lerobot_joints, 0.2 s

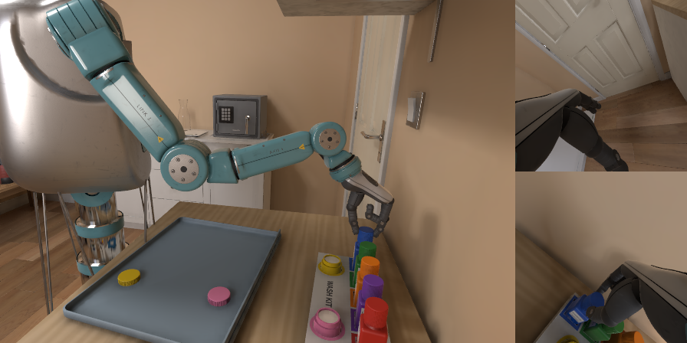R joints 32 13 17 77 -6 -72 15, 559 -460 119, 0 1 -100, 82 -58 0, 15, tips 16 25 124, 16 64 126, 7 45 62. L joints -25 52 -4 117 21 -44 35, 335 369 43, 0 0 -100, -100 0 0, 96, tips 15 12 123, 21 -106 124, 4 -106 125. Torso joints 381. Base. Camera 111 -915 419, 37 89 -28, 93 -38 2
{"right_j1.pos": 32.4, "right_j2.pos": 13.1, "right_j3.pos": 17.0, "right_j4.pos": 77.0, "right_j5.pos": -5.9, "right_j6.pos": -72.1, "right_j7.pos": 15.3, "right_grip.pos": 15, "right_thumb_x.pos": 16.3, "right_thumb_y.pos": 24.8, "right_thumb_z.pos": 124.4, "right_index_x.pos": 16.3, "right_index_y.pos": 64.1, "right_index_z.pos": 125.9, "right_middle_x.pos": 6.8, "right_middle_y.pos": 45.0, "right_middle_z.pos": 62.3, "left_j1.pos": -24.7, "left_j2.pos": 51.7, "left_j3.pos": -4.3, "left_j4.pos": 117.3, "left_j5.pos": 20.9, "left_j6.pos": -44.5, "left_j7.pos": 35.0, "left_grip.pos": 100, "left_thumb_x.pos": 15.2, "left_thumb_y.pos": 12.0, "left_thumb_z.pos": 123.1, "left_index_x.pos": 21.2, "left_index_y.pos": -105.6, "left_index_z.pos": 124.2, "left_middle_x.pos": 4.1, "left_middle_y.pos": -106.2, "left_middle_z.pos": 125.3, "t1.pos": 381.3, "forward.pos": 0.0, "left.pos": 0.0, "turn_left.pos": 0.0}

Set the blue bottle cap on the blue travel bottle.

{"right_j1.pos": 36.8, "right_j2.pos": 11.7, "right_j3.pos": 10.0, "right_j4.pos": 70.8, "right_j5.pos": -23.1, "right_j6.pos": -79.8, "right_j7.pos": 47.5, "right_grip.pos": 1, "right_thumb_x.pos": 18.6, "right_thumb_y.pos": 43.8, "right_thumb_z.pos": 119.4, "right_index_x.pos": 18.6, "right_index_y.pos": 45.0, "right_index_z.pos": 119.6, "right_middle_x.pos": 6.8, "right_middle_y.pos": 45.0, "right_middle_z.pos": 62.2, "left_j1.pos": -24.6, "left_j2.pos": 51.6, "left_j3.pos": -4.4, "left_j4.pos": 117.2, "left_j5.pos": 20.9, "left_j6.pos": -44.4, "left_j7.pos": 35.0, "left_grip.pos": 100, "left_thumb_x.pos": 15.2, "left_thumb_y.pos": 11.9, "left_thumb_z.pos": 123.1, "left_index_x.pos": 21.2, "left_index_y.pos": -105.6, "left_index_z.pos": 124.3, "left_middle_x.pos": 4.1, "left_middle_y.pos": -106.1, "left_middle_z.pos": 125.3, "t1.pos": 381.7, "forward.pos": 0.0, "left.pos": -0.1, "turn_left.pos": 0.0}
